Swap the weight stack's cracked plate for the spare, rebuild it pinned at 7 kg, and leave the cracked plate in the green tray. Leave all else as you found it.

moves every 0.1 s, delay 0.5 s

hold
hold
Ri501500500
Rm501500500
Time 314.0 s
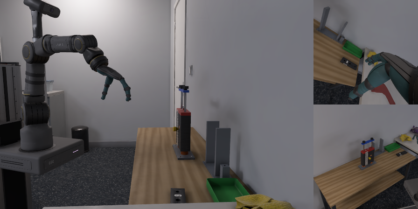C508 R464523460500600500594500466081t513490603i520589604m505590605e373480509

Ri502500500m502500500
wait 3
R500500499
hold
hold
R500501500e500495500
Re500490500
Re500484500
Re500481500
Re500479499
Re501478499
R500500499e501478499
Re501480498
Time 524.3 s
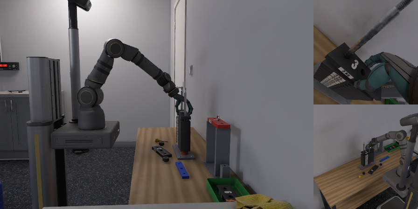C508 R538558575501600497600499496045t515511604i520566605m506570606e450472545

Rt499493500i499511500
Rt499496500i500505500m500504500
R500497500500499500500t499500500i500499500m500499500
R500488500500498500500i500498500m500496500
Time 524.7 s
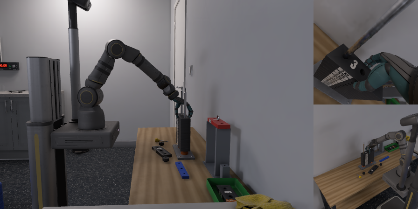C508 R537560575501600497600499496050t514508604i520569605m505573606e451472545

R498479501501497500500m500497500
R492472502501494501500
R482472502502493501500
R468480501
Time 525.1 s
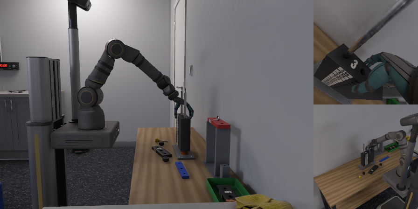C508 R537560575501600497600499496066t513501604i520578605m505580605e450472545

R457491499501497500500
R452504497500498500500
R456517496500498501500
R467534496499497501500
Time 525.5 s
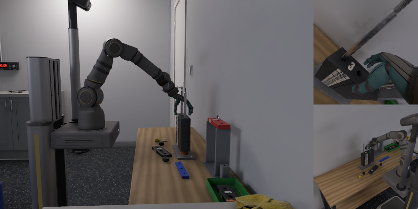C508 R536553576501600498600499501063t513502604i520577605m505577605e445469544

R478546497499495500500
R486550498499494500500
R489548498499494501500
R490548498499494501500e537510491
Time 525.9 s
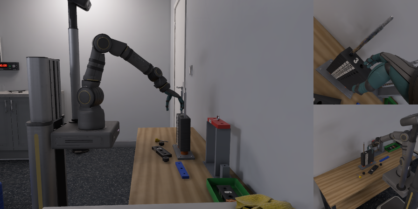C508 R521550575501600499600499506063t513502604i520577605m505577605e430465547

R490552497499494500500e545516484
R491554498500494499500e552523476
R491554500500493499500
R492549501500494499500
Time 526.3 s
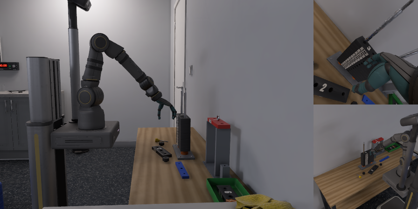C508 R513565574501600498599499511063t513502604i520577605m505577605e435466546

R493540500500495499500
R495527499
R497514499500498500500
hold
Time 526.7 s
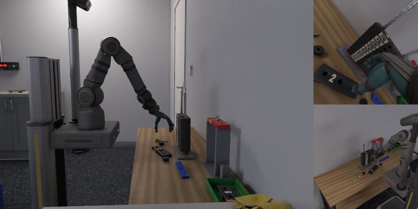C508 R509584573501600496598500518063t513502604i520577605m505577605e452473540

hold
hold
hold
hold
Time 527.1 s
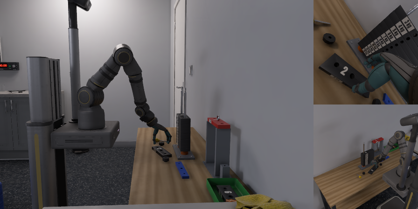C508 R507598573502600496597499523063t513502604i520577605m505577605e463482534

R501500499
hold
hold
R501500500
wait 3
R500508500501500500500
R501516500
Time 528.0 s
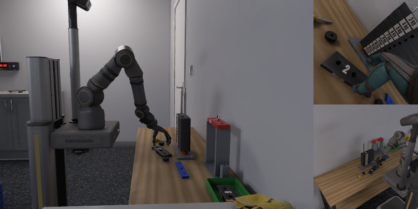C508 R507598573502600496597500524063t513502604i520577605m505577605e463482534

R501522499
R501522499t500504500i500498500m500497500
R500519500t500510500i500492500m500492500
R500515500t500513500i500489500m500488500
R500509499t500512500i500489500m500491500
R499505499t500501500i500501500m500499500
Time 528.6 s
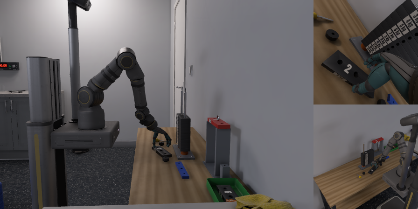C508 R507602573501600497597499524063t513502604i520577605m505577605e467486532

Rt501517498i499494499m500492498
Rt503533491i499485497m500483495
Rt504543484i498478496m499476493
Rm499476493
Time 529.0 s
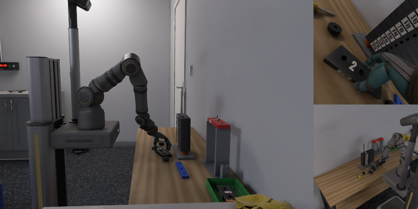C508 R508608573502600497597499524047t513510605i520569606m505571606e471492531

Rt504543482i498477495m499473492
hold
hold
hold
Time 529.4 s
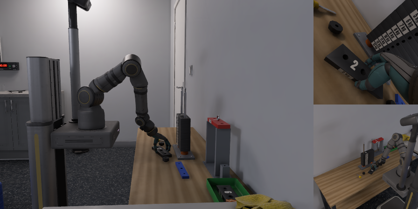C508 R507609573502600497597499524043t513513604i520567605m505571605e472493531

hold
Re500502496
Re500509483
Re500518470
Re499525460
Re498530459
R500500500501500501500e496532460
R501497499504500502500e492521467
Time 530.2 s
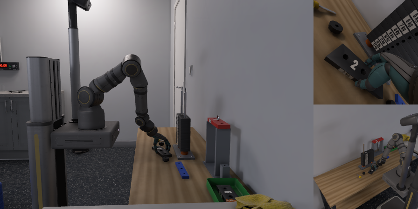C508 R507609573502600497597499524043t513513604i520567605m506571605e472494529

R501491498506499503500
R501475498506499503500
R501456499
R502441499502501500500t506543482
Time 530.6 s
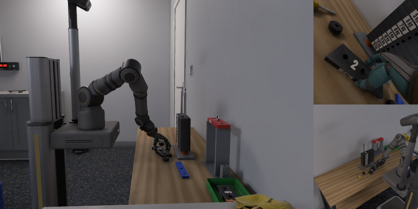C508 R507609573502600497597499524043t513513604i521567605m506571605e471503515

R504431500501503500500
R505429500500504500500
R505429501500504500500
R505430501500504500500
